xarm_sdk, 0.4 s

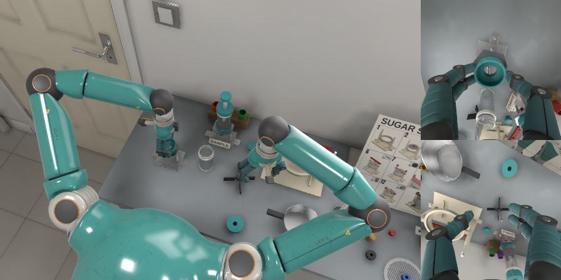R 360 -200 1046, 0 1 -100, -43 90 0, 61, tips 0 -40 145, 12 39 146, -12 39 147. L 414 118 951, 1 1 -100, 99 14 1, 47, tips 0 32 145, 12 -33 146, -12 -32 146. Base. Camera -115 -205 1977, 49 16 -86, 33 -94 1
right.set_servo_cartesian([359.8, -200.3, 1046.3, 179.7, 0.4, -154.3])
right.set_gripper_position(413)
right.move_thumb(0.0, -39.7, 145.5)
right.move_index(11.5, 38.7, 146.4)
right.move_middle(-11.5, 38.8, 146.6)
left.set_servo_cartesian([413.8, 118.0, 951.1, 179.3, -0.4, 98.3])
left.set_gripper_position(318)
left.move_thumb(0.0, 32.1, 145.0)
left.move_index(11.5, -32.9, 146.3)
left.move_middle(-11.5, -31.7, 146.3)
base.move(0.0, 0.0, 0.0)

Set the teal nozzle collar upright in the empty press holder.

right.set_servo_cartesian([359.7, -200.3, 1046.4, 179.7, 0.4, -154.3])
right.move_thumb(0.0, -40.1, 145.4)
right.move_index(11.5, 39.0, 146.4)
right.move_middle(-11.5, 38.7, 146.6)
left.set_servo_cartesian([413.0, 118.1, 942.3, 179.3, -0.4, 98.3])
left.set_gripper_position(218)
left.move_thumb(0.0, 12.5, 139.2)
left.move_index(11.5, -16.1, 142.4)
left.move_middle(-11.5, -16.0, 142.5)
base.move(-0.1, -0.2, 0.0)
